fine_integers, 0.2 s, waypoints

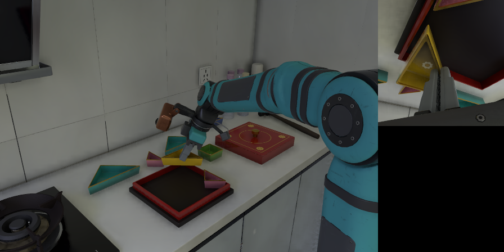R 671 38 89, 24 34 -91, -91 41 -8, 2. Camera -181 382 587, 85 -36 -39, -39 -92 0
67107,3776,8912,-15062,22813,2251,204

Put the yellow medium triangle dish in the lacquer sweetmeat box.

67115,3832,8379,-15056,22815,2244,0
